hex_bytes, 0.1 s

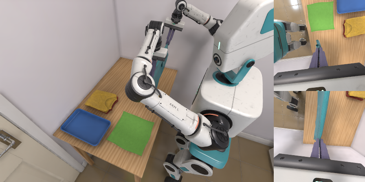R 229 509 961, -14 99 6, -91 -15 38, 4. L 78 510 599, 0 100 0, -92 0 38, 3. Base. Camera 1662, -1 74 68, 100 1 0

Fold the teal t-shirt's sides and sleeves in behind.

8117C77EC7D67F67FCFEF8057CA7F4800800800FFF800800800
